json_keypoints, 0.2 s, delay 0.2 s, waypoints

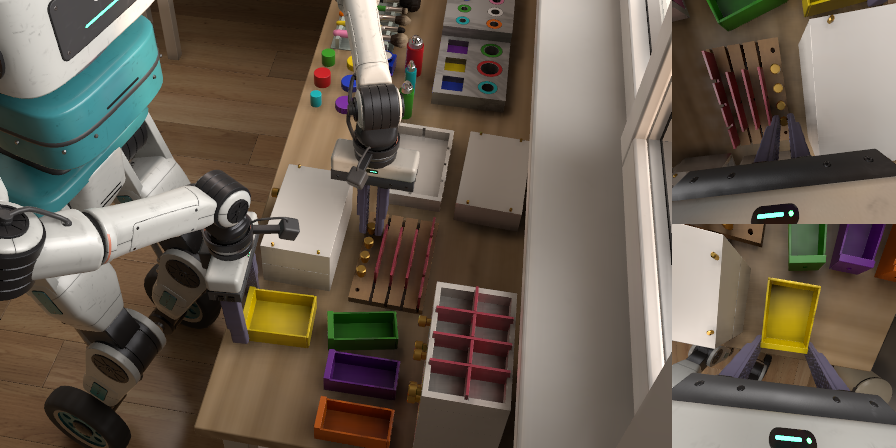R 427 -151 21, 5 1 -100, 31 -95 0, 77. L 530 86 34, 0 0 -100, -97 -24 0, 15. Base. Camera 871 -745 1090, -28 58 -76, 90 44 0
{"right": {"points": [421.2, -152.7, 141.0, 411.6, -104.9, 21.1, 442.1, -197.0, 21.2]}, "left": {"points": [530.1, 86.1, 153.5, 513.4, 81.8, 33.5, 547.0, 90.0, 33.5]}, "base": [0.0, 0.0, 0.000]}

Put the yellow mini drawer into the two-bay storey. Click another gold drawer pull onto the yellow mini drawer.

{"right": {"points": [428.6, -151.9, 172.5, 423.1, -104.4, 54.2, 441.3, -189.4, 51.2]}, "left": {"points": [531.7, 78.6, 191.1, 522.1, 76.2, 71.1, 541.5, 80.8, 71.1]}, "base": [-0.1, -0.1, 0.000]}
